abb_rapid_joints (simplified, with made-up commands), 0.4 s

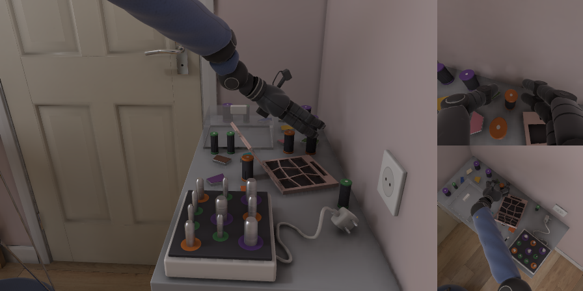R joints 105 8 -126 82 -34 -31 -118, 1072 105 88, 81 14 -57, 17 -98 0, 44, tips 0 -34 177, 15 33 178, -15 33 178. Torso joints 571. Base. Camera 833 -799 441, -2 91 -41, 100 0 -3
MoveAbsJ [105.2,7.9,-125.8,82.1,-34.3,-31.0,-117.9], v10, fine, tool0;
g_MoveTo 44.5;
Set_thumb [0.0,-34.1,176.6];
Set_index [15.2,32.9,178.1];
Set_middle [-15.2,32.9,178.1];
Set_torso [571.5];
Set_base [0.0,0.0,0.0];

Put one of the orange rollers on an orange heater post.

MoveAbsJ [102.3,7.8,-126.0,81.2,-33.0,-33.0,-118.9], v100, fine, tool0;
g_MoveTo 31.7;
Set_thumb [0.0,-25.8,175.5];
Set_index [15.2,26.1,177.1];
Set_middle [-15.2,26.1,177.1];
Set_base [-0.1,0.0,0.0];
